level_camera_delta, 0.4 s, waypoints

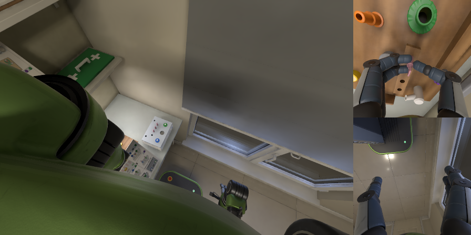R 252 921 -47, 5 99 10, 42 -11 90, 126, tips 0 -75 146, 12 74 147, -12 74 147. L -608 1001 273, 0 100 0, -97 0 24, 1, tips 0 10 129, 12 -9 131, -12 -8 130. Base. Head 25 62. Camera 1040, 0 88 47, 100 0 0

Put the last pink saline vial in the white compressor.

R500500500499501501500i500500500m500500500 L529449543500499500499t500498499i500502500m500501499 B500500499 E500500
